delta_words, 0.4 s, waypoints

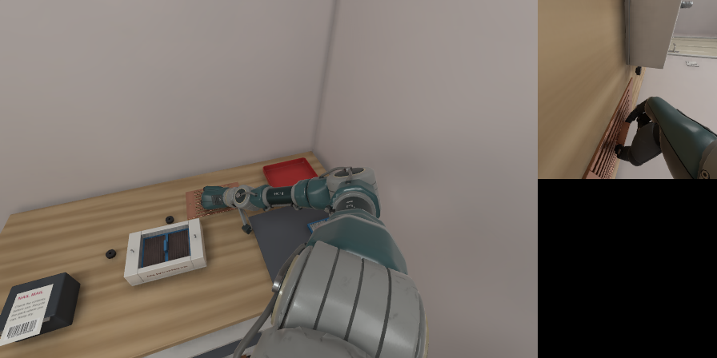R -201 676 602, -23 59 78, -96 -1 -27, 26, tips 14 18 125, 15 73 126, 6 45 63, -10 43 56, -22 42 51. Base. Head -64 44. Camera 692, 0 69 72, 100 0 0

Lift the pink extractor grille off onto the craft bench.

R left 1 up 3 away 1 open 9t500492500i500508500m500499503r500499502l501499501 B500500500
